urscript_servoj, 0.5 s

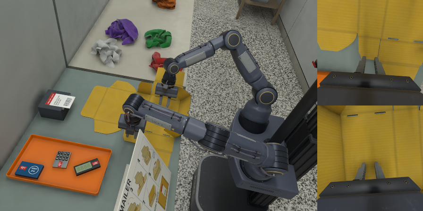R joints 0 48 23 75 -19 61 -67, 556 -39 17, -1 35 -94, 100 3 0, 25. L joints 5 59 26 39 -37 86 -75, 661 196 45, 3 -9 -100, -100 -5 -3, 25. Torso joints 387. Base. Camera 514 831 958, 5 -68 -73, -97 -20 11
servoj([0.0033, 0.8412, 0.4022, 1.3067, -0.3261, 1.0650, -1.1636]) # right
rq_move(196) # right
servoj([0.0806, 1.0332, 0.4517, 0.6814, -0.6484, 1.5065, -1.3126]) # left
rq_move(198) # left
set_torso([0.387])
set_base([0.000, 0.000, 0.0000])

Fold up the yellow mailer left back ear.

servoj([0.0061, 0.8611, 0.3936, 1.3143, -0.3355, 1.0444, -1.1657]) # right
servoj([0.0310, 1.0596, 0.3792, 0.6582, -0.7474, 1.5387, -1.3744]) # left
set_torso([0.386])
set_base([0.000, 0.000, -0.0002])
